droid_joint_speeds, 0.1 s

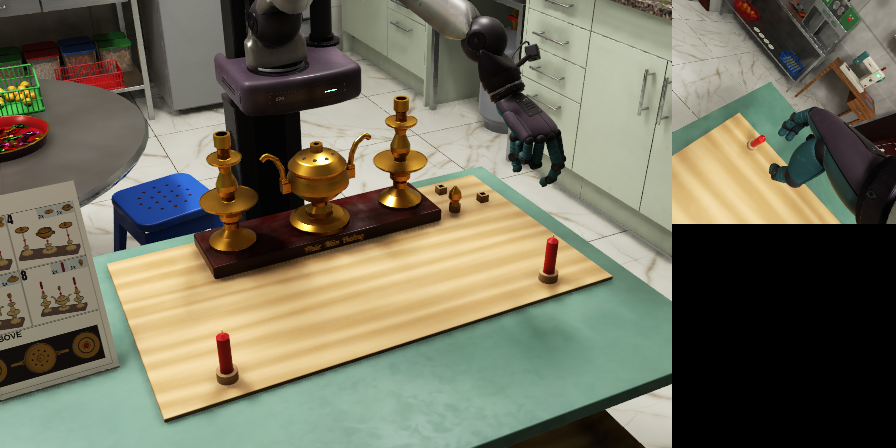R joints -7 49 22 71 -33 28 23, 696 240 207, -1 0 -100, 95 31 -1, 46, tips 15 16 124, 24 77 125, 6 77 125, -10 41 66, -22 39 59. Torso joints 729. Base. Camera 1680 -517 809, -80 32 -50, 38 92 -3

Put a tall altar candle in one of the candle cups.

[-0.11, 0.64, 0.01, -0.69, -0.02, 0.05, -0.24, 0.52, 0.000, 0.000, 0.000, 0.000, 0.000, 0.000, 0.000, 0.000, 0.000, 0.000, 0.000, 0.000, 0.000, 0.000, 0.000, 0.000, 0.000, 0.000, 0.00]
